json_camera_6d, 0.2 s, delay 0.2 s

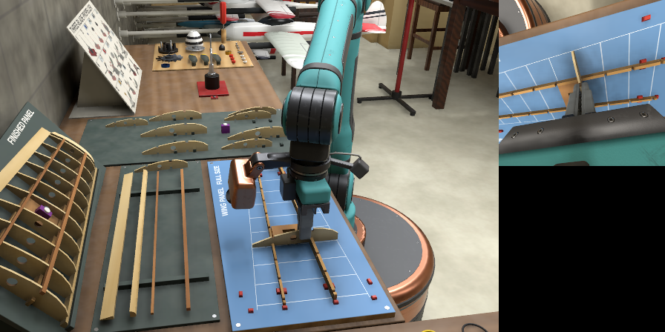R 98 116 837, 0 87 49, 15 49 -86, 2. Camera 538, 0 -87 -49
{"arm": {"position": [0.098, 0.116, 0.837], "rotation": [0.989, -0.072, 0.129, 0.148, 0.485, -0.862], "gripper": 0.002}}

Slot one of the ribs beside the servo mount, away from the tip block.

{"arm": {"position": [0.098, 0.118, 0.839], "rotation": [0.989, -0.072, 0.129, 0.148, 0.484, -0.863], "gripper": 0.000}}
